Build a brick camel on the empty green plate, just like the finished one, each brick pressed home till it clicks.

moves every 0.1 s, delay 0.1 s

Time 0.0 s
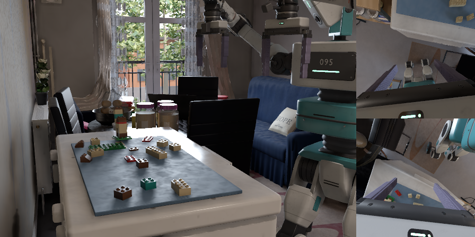C511 R532517617500600500563500423128e567472679 L582521535500600500437500577128e639473489

hold
R500497500 L500497500
R500490500e500490500 L500490500e500491500
R500482500e500482500 L500482500e500482500
R500479500e500479500 L500479500e500478500
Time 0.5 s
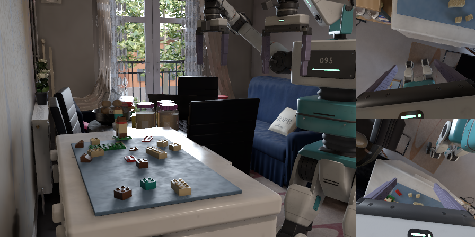C511 R532513617500600500563500423128e567468679 L582517535500600500437500577128e639469489

R500482500e499481501 L500482500e500480499
R500489500e499487501 L500489500e500487499
hold
hold
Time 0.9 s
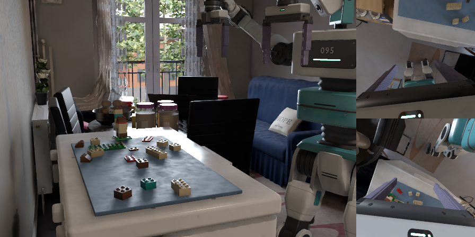C511 R532507617500600500563500423128e567462679 L582512535500600500437500577128e639464489

hold
hold
hold
B504500496
B515500483
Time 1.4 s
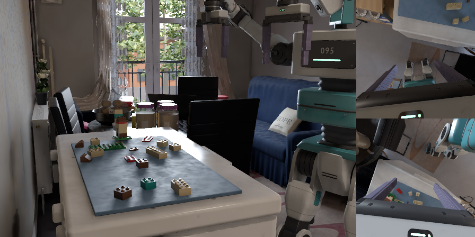C511 R532507617500600500563500423128e567462679 L582512535500600500437500577128e638464489

B531499465
L497501499 B542498453
R497502500 B543498453
L499500501 B534499462
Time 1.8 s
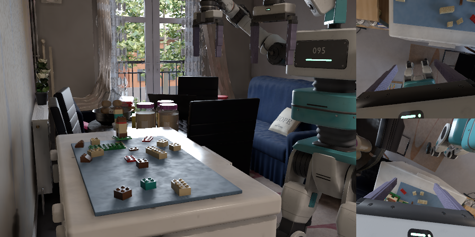C511 R524508622500600500554500416128e566463681 L565512535500600500445500584128e613464483

B517500480
R503498500 L503499500 B505500500
B503500517
R500499499 B509500531
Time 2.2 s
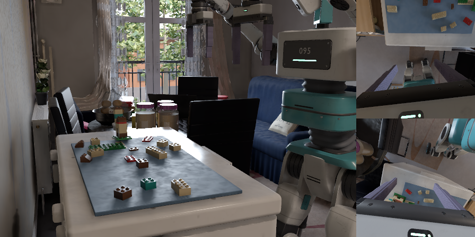C511 R520507623500600500551500414128e563462679 L557511535500600500449500586128e607464481

R497501497 L498501498 B516500543
B521501553
B523501562
L502499499 B525502569
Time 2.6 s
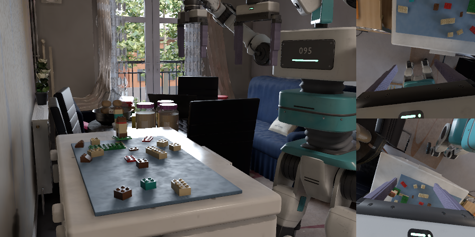C511 R509508602500600500562500422128e541462661 L558512519500600500438500578128e616464472

B527502572
R500500499 L500500499 B528502573
B526501571
B524501565
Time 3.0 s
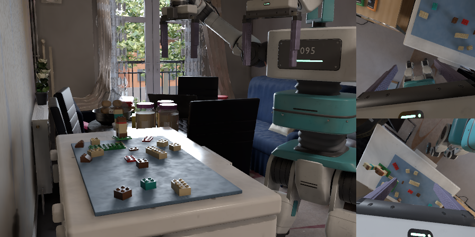C511 R498508565500600501578500438128e516462630 L564512495500600500422500562128e631464462

B521501557
L500500501 B518501548
B513501536
B508501522
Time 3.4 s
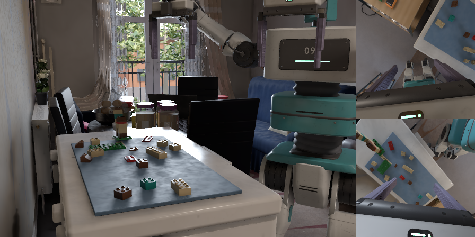C511 R495507536500600501587500451128e503462606 L571512479500600500413500549128e642464457

R500499502 L500499502 B503500509
R500500503 L499499502
R499500502
hold
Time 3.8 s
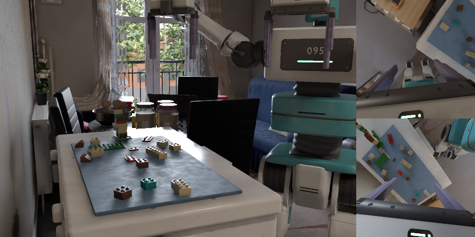C511 R495507533500600500589500454128e502462604 L573511477500600500411500546128e642464457

hold
hold
hold
hold
R499500501500501500500
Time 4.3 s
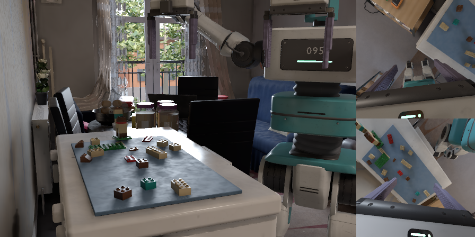C511 R495507533500600500589500454128e502462604 L573511477500600500411500546128e642464457

R496501502499505500500
R492503505498510499500
R487506507498514499500
R484508509498519499500
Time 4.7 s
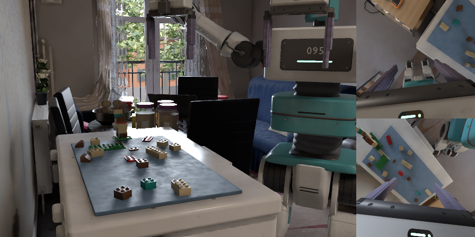C511 R492508534501600498583499445128e501465606 L573511477500600500411500546128e643464457

R482510511498523498500e499513513
R480513513497526497500e498517514
R478517513497530496500
R479522511498532495500
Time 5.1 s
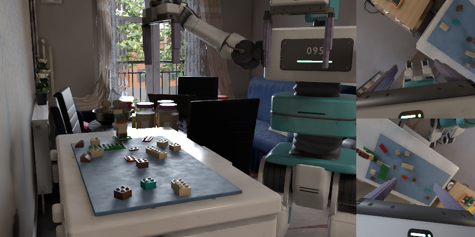C511 R484513539503600493557493418128e500474612 L573511477500600500411500546128e643464457

R480526509499533495500e494527510
R481529507500534494500e492531507
R484531503501534493500e491530502
R486533498502534493500e490531498
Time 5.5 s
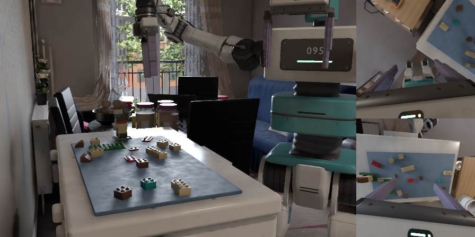C511 R475525543508599489509488401128e497486615 L573511477500600500411500546128e643464457

R489534494503533493500e489532494
R492534489504531494500e489528490
R495532485505530495500e488524486
R497529482506528497500e489522482
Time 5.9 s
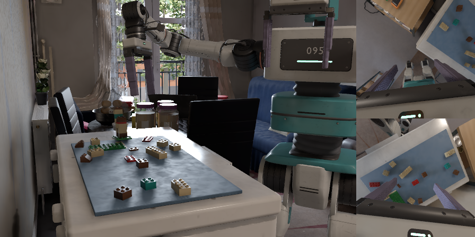C511 R471540539512599488460494409128e492499611 L573511477500600500411500546128e643464457

R497525479506526498500e489519480
R498522479506524499500e490516479
R498518479506522501500e491509479 Le500498500
R499514479505519503500e492505480
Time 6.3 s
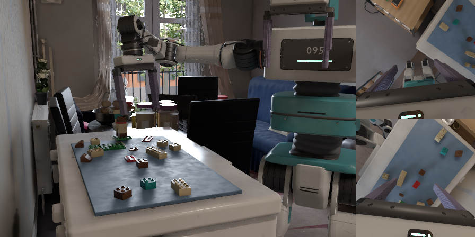C511 R470551530512599493428503430128e487506602 L573511477500600500411500546128e643463457

R498510478505519504500e493502478 Le500500501
R498508482505516504500e493500482
R497505486503513505500e495499485
R498503489502511504500e497500488
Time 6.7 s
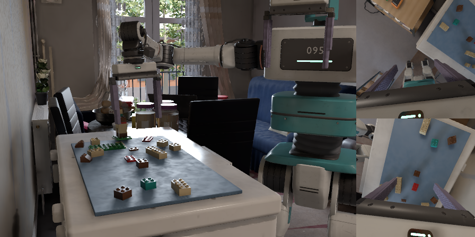C511 R469555522505600498413503451128e485506593 L573512476500600500411500546128e643463458

R499501491502508503500e497499490
R499501494501505502500e498498493
R499500497e499498498
R500500499500501501500
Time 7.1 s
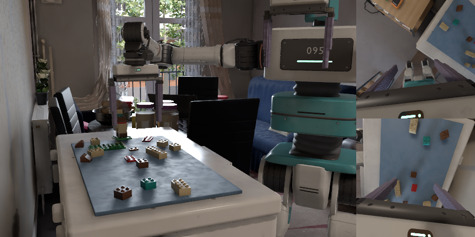C511 R468556519501600500408501461128e484506590 L573511477500600500411500546128e643463458

R500500500
hold
hold
R502514501500499500460
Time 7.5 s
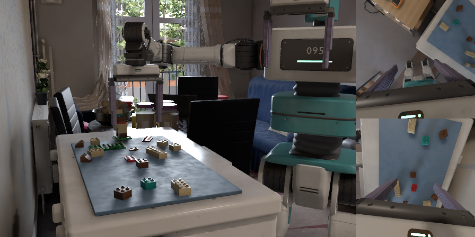C511 R468556518500600500408500462128e484506590 L573511477500600500411500546128e643463458

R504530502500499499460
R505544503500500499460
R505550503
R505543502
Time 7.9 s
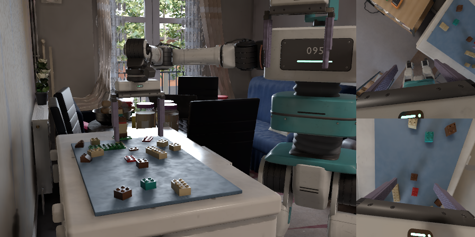C511 R470573520501600500408501462111e485508593 L573511477500600500411500546128e643463457

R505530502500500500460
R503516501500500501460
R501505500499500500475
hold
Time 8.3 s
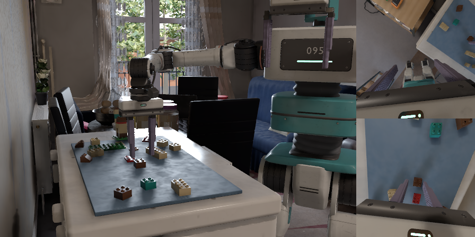C511 R471582520500600500408500461046e485510594 L573511477500600500411500546128e643463457

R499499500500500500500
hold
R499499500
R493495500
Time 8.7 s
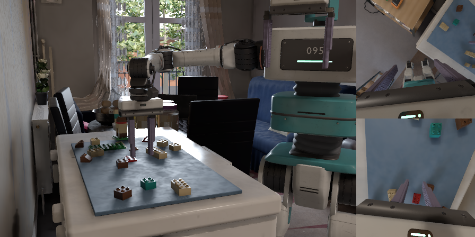C511 R471581520500600500408500461046e485509594 L573511477500600500411500546128e643463457

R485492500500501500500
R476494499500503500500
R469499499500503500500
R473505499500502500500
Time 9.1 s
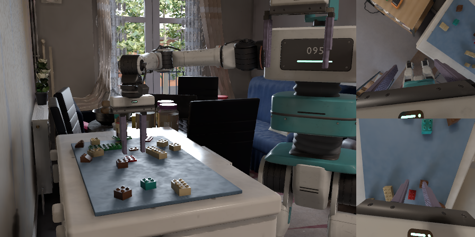C511 R461579520501600500407501464046e484510591 L573511477500600500411500546128e643463458

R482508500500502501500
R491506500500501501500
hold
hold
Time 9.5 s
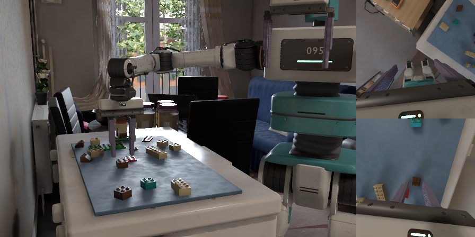C511 R456581520500600500406500466046e484511589 L573511477500600500411500546128e643463458

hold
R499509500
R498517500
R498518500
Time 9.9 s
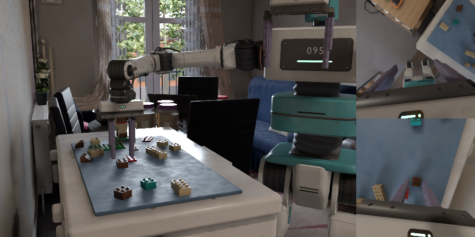C511 R456585520500600500406500466046e484511589 L573511477500600500411500546128e643463458

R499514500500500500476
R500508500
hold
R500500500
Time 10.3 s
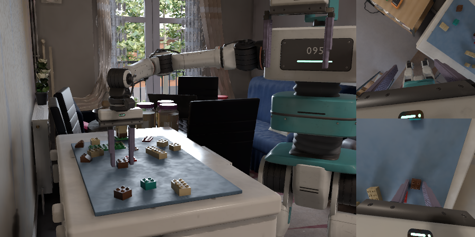C511 R456589520500600500406500466031e484512589 L573511477500600500411500546128e643463458

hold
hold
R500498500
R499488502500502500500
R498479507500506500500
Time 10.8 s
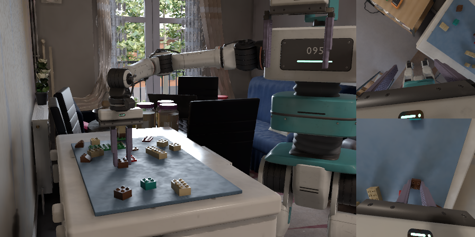C511 R456588520500600500406500466030e484512589 L573511477500600500411500546128e643463458

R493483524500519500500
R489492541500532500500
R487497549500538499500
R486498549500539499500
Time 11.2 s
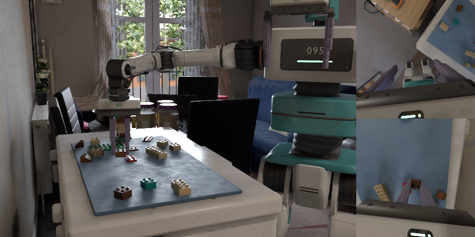C511 R452582533500600500400500500030e487507601 L573511477500600500411500546128e643463457

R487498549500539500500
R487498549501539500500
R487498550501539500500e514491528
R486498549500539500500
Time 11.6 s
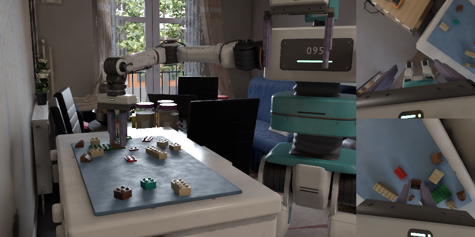C511 R446581554501600500418500557030e493502614 L573511477500600500411500546128e643463457

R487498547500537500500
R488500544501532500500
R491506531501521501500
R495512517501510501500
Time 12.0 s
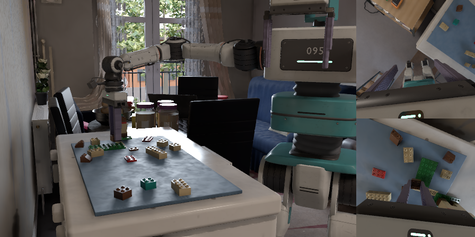C511 R441581574500600500457500590030e498499621 L573511477500600500411500546128e643463458

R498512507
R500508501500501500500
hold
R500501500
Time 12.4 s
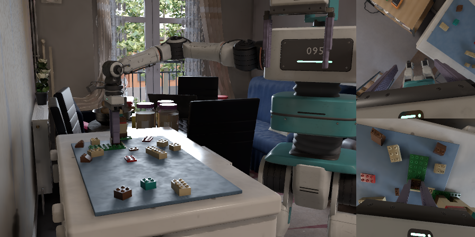C511 R440585577500600500462500593030e498499621 L573511477500600500411500546128e643463458

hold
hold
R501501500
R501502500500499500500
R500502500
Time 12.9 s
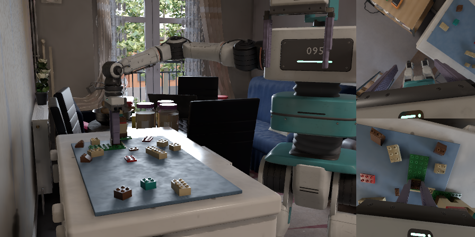C511 R440586577500600500462500592030e498499621 L573511477500600500411500546128e643463458

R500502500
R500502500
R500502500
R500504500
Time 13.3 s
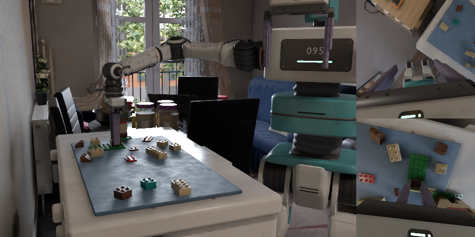C511 R440587577500600500461500592030e498499621 L573511477500600500411500546128e643463458

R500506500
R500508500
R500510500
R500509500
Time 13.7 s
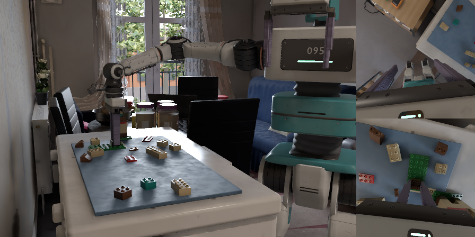C511 R440587577499600500462500592030e498499621 L573511477500600500411500546128e643463458

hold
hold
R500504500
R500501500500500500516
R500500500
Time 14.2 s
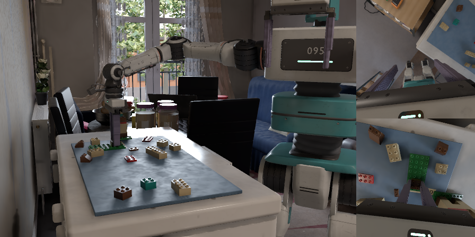C511 R440587577500600500462500592030e498499621 L573512477500600500411500546128e643464458

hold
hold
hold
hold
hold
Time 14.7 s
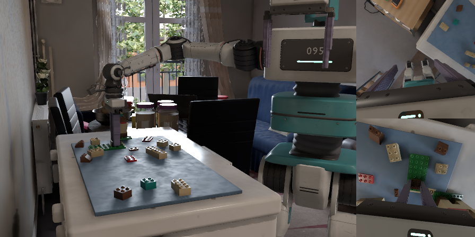C511 R440587577500600500462500592034e498499621 L573511477500600500411500546128e643463458

hold
R500498500
R500487498
R502477493500499500500
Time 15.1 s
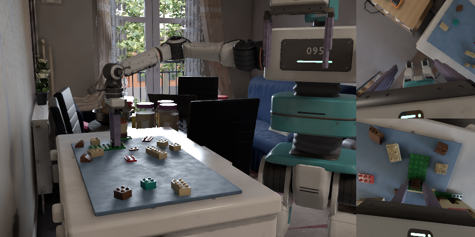C511 R440585577500600500461500592046e498499621 L573511477500600500411500546128e643463458

R506479475499496501500
R509486455499494503500
R511494444499493503500
R512498442498492503500
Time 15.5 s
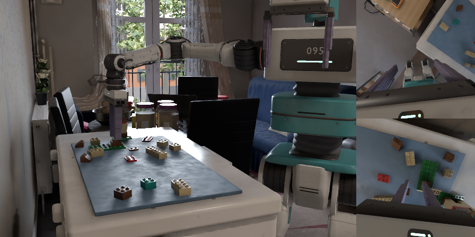C511 R444578560496600498454500589046e495500617 L573511477500600500411500546128e643463458

R512500442497492504500
R512500442497492504500
R512499441498492503500
R512499441498492503500
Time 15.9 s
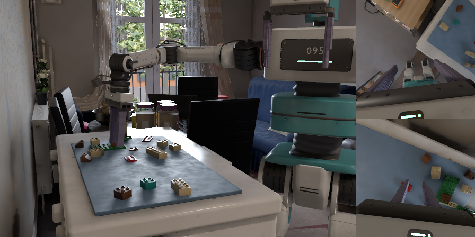C511 R449578534491599494444500583046e488506605 L573511477500600500411500546128e643463458

R512500441497492503500e487511464
R513500442497493503500e490509463
R512499442497493504500e492509461
R512500442497492504500e494508459
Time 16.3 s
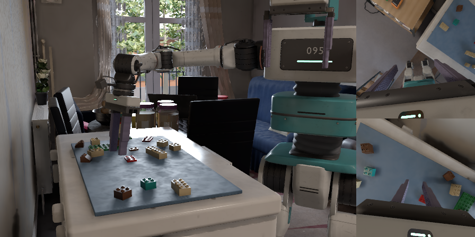C511 R454578508487599490434500576046e484511587 L573511477500600500411500546128e643463458

R512499441496492503500
R513499441496492503500
R513499441497492503500
R512499442497493503500
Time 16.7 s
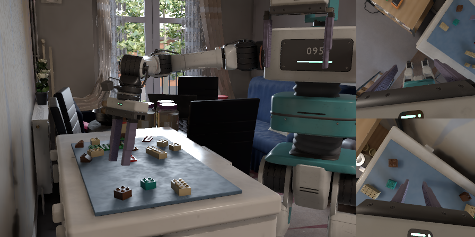C511 R460578482485597484426500567046e483514567 L573511477500600500411500546128e643463458

R512499445496494502500
R511501450497494502500
R508507465498496502500
R504512480
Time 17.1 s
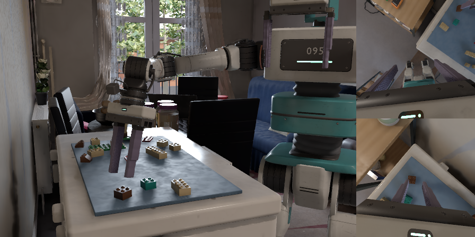C511 R464579461484596479421500561046e487516549 L573511477500600500411500546128e643463458

R501510492
hold
hold
hold
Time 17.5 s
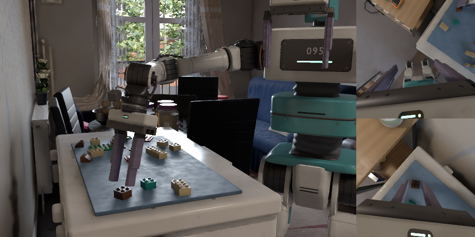C511 R465581459483596478421500561046e488517548 L573511477500600500411500546128e643463458

hold
R500509500500499500500
R499517500
R499518501
R500514500499500500476
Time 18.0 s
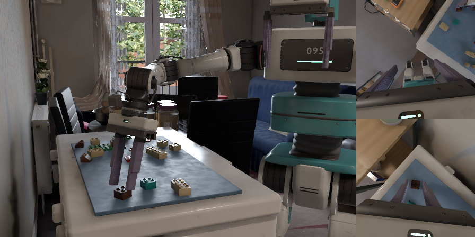C511 R464586459484596478420500560046e488519548 L573511477500600500411500546128e643463458

R500508500
R500502500500500500500
hold
hold
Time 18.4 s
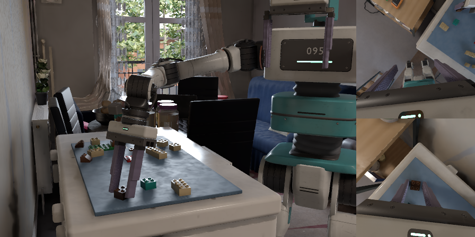C511 R464589459484596478420500560040e488520548 L573511477500600500411500546128e643463458

hold
R500498500
R499487502
R497477508500501500500
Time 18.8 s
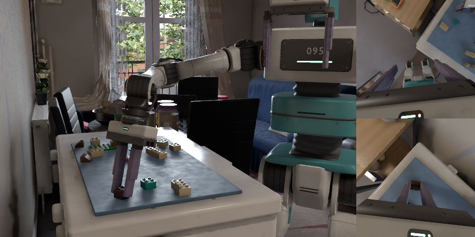C511 R465588459484596478420500560030e488519548 L573511477500600500411500546128e643463458

R491475525500503500500
R484480542500506500500
R480488552500507499500
R480495555501508499500
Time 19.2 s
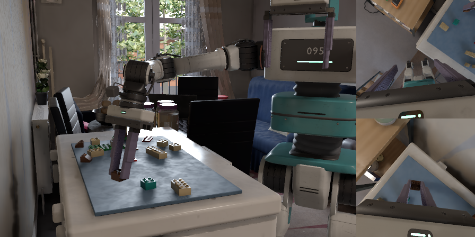C511 R459578472482596478424500565030e484515564 L573511477500600500411500546128e643464458

R480499555501508500500
R480500555501508500500
R480500556500508499500
R479500556500508499500
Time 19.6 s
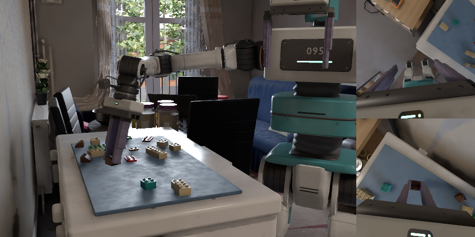C511 R451577497480596481432500574030e483512585 L573511477500600500411500546128e643464458

R479500556501508500500
R480500555501508500500
R480501555500508500500
R479500555500508500500
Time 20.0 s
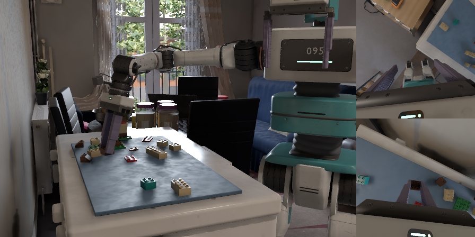C511 R442577522478596484442500581030e488507603 L573511477500600500411500546128e643464458

R480500556500508500500
R480501556501508500500
R480501555501508500500
R479501555500507500500e514492522
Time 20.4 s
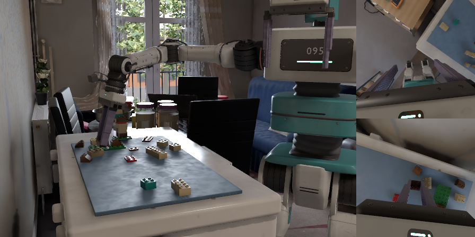C511 R433577546476596487452500588030e494500616 L573511477500600500411500546128e643464458

R480503552500506500500e513496519
R483506546500506500500
R489513532
R494518517
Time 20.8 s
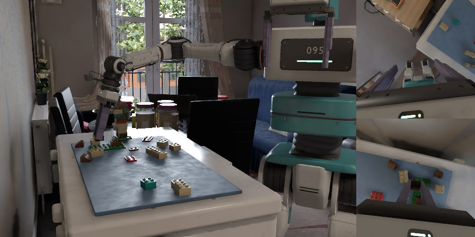C511 R425580568475596489461501592030e499499622 L573511477500600500411500546128e643463457

R497515507
R499508501500501500500
hold
hold
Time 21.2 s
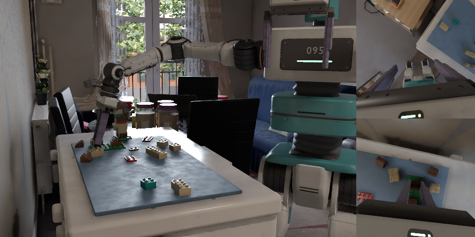C511 R424585570475596489461500592030e498499621 L573511477500600500411500546128e643463457

R500500500
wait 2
R501501499
R501503499
hold
R500502500
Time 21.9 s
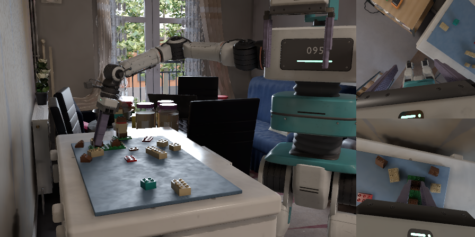C511 R424586570475596489461500592030e498499621 L573511477500600500411500546128e643463457

R500502500
R500503500
R500504500
R500506500
